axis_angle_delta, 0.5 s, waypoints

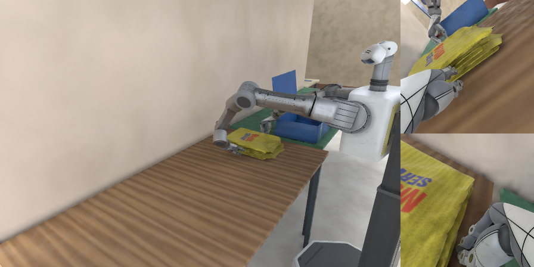R 742 -184 35, -12 13 -98, 99 13 -10, 0, tips 18 44 133, 25 54 135, 7 54 135, -11 55 131. L 656 234 0, 2 -10 -99, -21 97 -10, 39, tips 31 -105 101, 29 -155 104, 4 -166 110, -19 -157 106. Base. Camera -309 1283 741, 72 -59 -36, -64 -77 -2

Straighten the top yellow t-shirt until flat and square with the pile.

right position: -0.1 0.6 0.0; gripper: 0.0; thumb: 0.1 0.4 -0.1; index: 0.0 0.2 0.0; middle: -0.1 0.1 0.0
left position: 0.1 -0.8 0.0; gripper: 3.9; thumb: 0.0 0.0 0.0; index: 0.0 0.0 0.0; middle: 0.0 0.0 0.0; ring: 0.0 0.0 -0.1
base: 0.0 -0.1 0.0
